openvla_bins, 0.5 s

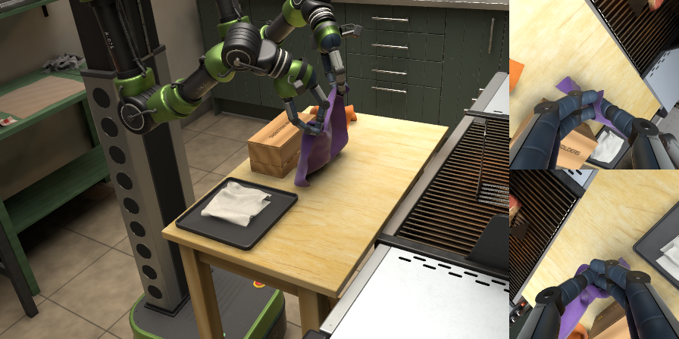R 131 -91 1156, 42 84 35, -89 45 2, 0, tips 0 -3 145, 12 3 146, -12 5 147. L 202 -195 1266, 28 95 16, 4 16 -99, 0, tips 0 9 145, 12 -4 144, -12 -4 144. Base. Camera 687, -11 -85 -51

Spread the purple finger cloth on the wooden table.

156 154 131 132 124 133 0 128 128 128 128 128 128 128 128 128 161 159 133 132 128 135 0 128 128 128 128 128 128 128 128 128 128 128 128
